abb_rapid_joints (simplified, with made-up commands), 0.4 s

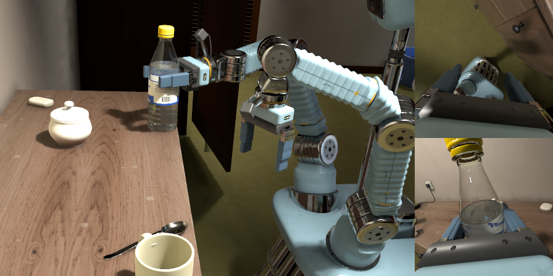R joints -32 22 11 83 -109 23 -90, 634 81 1021, 93 38 -1, 38 -93 0, 72. L joints -3 5 11 68 -22 110 -141, 415 290 913, 0 0 -100, 53 -85 0, 94. Torso joints 236. Camera 731 1200 1398, -18 -88 -43, -98 17 7
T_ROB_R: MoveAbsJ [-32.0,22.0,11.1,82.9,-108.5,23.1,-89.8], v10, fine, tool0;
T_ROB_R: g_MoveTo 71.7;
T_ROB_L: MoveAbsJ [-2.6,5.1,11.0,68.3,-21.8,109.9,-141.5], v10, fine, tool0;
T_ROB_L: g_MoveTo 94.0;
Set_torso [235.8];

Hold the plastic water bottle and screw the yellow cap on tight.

T_ROB_R: MoveAbsJ [-31.1,22.5,11.3,84.5,-113.6,23.2,-84.7], v40, fine, tool0;
T_ROB_R: g_MoveTo 66.3;
